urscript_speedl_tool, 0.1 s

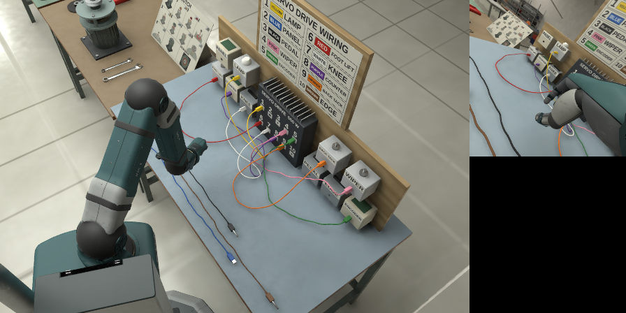R -132 1226 912, 1 96 28, 51 -24 83, 14, tips 15 27 124, 15 68 125, 6 43 74. Base. Camera 2158, 0 80 59, 100 0 0

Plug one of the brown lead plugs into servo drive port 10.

speedl(in_tool([0.172, -0.090, 0.128, -0.04, 1.22, 1.02]), a=5)
rq_move(217)
set_thumb([0.000, 0.000, 0.000])
set_index([0.000, 0.000, 0.000])
set_middle([0.000, 0.000, 0.000])
set_base([0.000, 0.000, 0.00])
